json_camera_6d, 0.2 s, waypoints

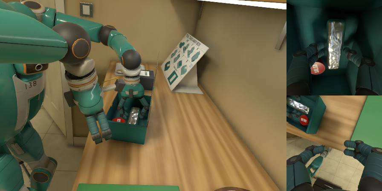R -111 82 497, 8 74 67, 37 60 -71, 45, tips 0 -32 130, 12 30 131, -12 30 130. L -40 81 793, 1 89 45, 100 3 -9, 47, tips 0 33 146, 12 -31 147, -12 -32 147. Base. Camera 466, 11 -88 -46
{"right": {"position": [-0.111, 0.082, 0.497], "rotation": [0.924, -0.305, 0.228, 0.373, 0.598, -0.709], "gripper": 0.045, "thumb": [0.000, -0.032, 0.130], "index": [0.012, 0.030, 0.131], "middle": [-0.012, 0.030, 0.130]}, "left": {"position": [-0.040, 0.081, 0.793], "rotation": [0.093, -0.453, 0.886, 0.996, 0.030, -0.089], "gripper": 0.047, "thumb": [0.000, 0.033, 0.146], "index": [0.012, -0.031, 0.147], "middle": [-0.012, -0.032, 0.147]}, "base": [0.000, 0.000, 0.000]}

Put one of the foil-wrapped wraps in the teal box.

{"right": {"position": [-0.110, 0.082, 0.497], "rotation": [0.927, -0.307, 0.217, 0.365, 0.595, -0.716], "gripper": 0.046, "thumb": [0.000, -0.032, 0.130], "index": [0.012, 0.031, 0.131], "middle": [-0.012, 0.030, 0.131]}, "left": {"position": [-0.040, 0.069, 0.787], "rotation": [0.094, -0.453, 0.887, 0.995, 0.029, -0.091], "gripper": 0.048, "thumb": [0.000, 0.034, 0.145], "index": [0.012, -0.032, 0.147], "middle": [-0.012, -0.032, 0.147]}, "base": [0.000, 0.000, 0.000]}
